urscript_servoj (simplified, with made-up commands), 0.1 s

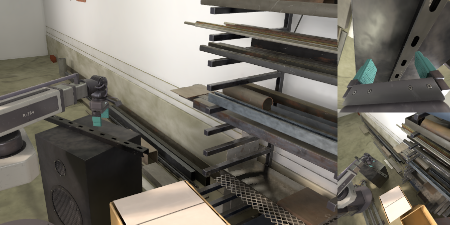R joints -27 55 55 0 -90 68, 505 230 631, 0 0 -100, -66 -75 0, 94. Torso joints 344. Camera 4 -1178 1256, 49 79 -37, 85 -53 1
servoj([-0.4707, 0.055, 0.055, -0.0041, -1.5706, 1.1870])
rq_move(0)
set_torso([0.344])

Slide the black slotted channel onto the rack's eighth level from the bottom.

servoj([-0.5186, 0.047, 0.047, -0.0041, -1.5715, 1.4180])
